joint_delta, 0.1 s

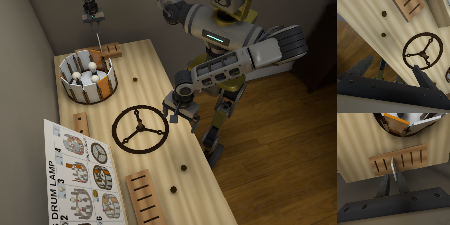R joints 14 126 -73 87 -37 49 75, 145 -663 167, 0 0 -100, 79 -61 0, 22. L joints 132 8 -135 93 -43 61 -126, 441 49 247, 0 0 -100, 0 -100 0, 110. Torso joints 461. Base. Camera 874 255 969, -50 -29 -81, -55 84 4

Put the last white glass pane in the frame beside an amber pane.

R502487496494501493497500 L500499500499500500500500 B500500500
